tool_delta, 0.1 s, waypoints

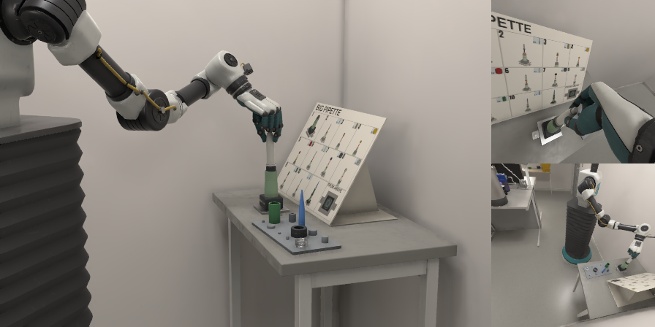R 61 266 1682, 12 98 13, 88 -4 -47, 6, tips 16 32 124, 15 61 125, 6 45 62, -10 43 56, -22 41 51. Base. Camera 468, 0 20 98, 100 1 0

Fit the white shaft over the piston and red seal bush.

R502503503500499500494t502512496i502489497m500499501r500499500l500500500 B500500501
